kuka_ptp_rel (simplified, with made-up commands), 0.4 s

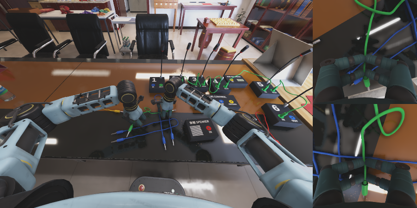R joints 60 15 -67 77 68 -89 35, 496 -4 -4, -6 20 -98, 94 34 1, 0, tips 19 -8 109, 19 8 109, -19 8 108, -19 -8 108. L joints 66 44 -75 117 73 -96 136, 403 135 41, 0 1 -100, -40 -92 -1, 0, tips 19 6 109, 19 -7 109, -19 -8 110, -19 8 110. Torso joints 593. Base. Head 4 50. Camera 130 6 528, 64 4 -77, 7 -100 0

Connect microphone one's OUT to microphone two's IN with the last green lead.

R: PTP_REL {A1 1.99, A2 0.74, A3 0.83, A4 2.66, A5 1.12, A6 -2.07, A7 5.85}
L: PTP_REL {A1 -0.15, A2 0.05, A3 -0.12, A4 0.07, A5 -0.20, A6 0.17, A7 0.03}
SET_torso({t1 1.6})
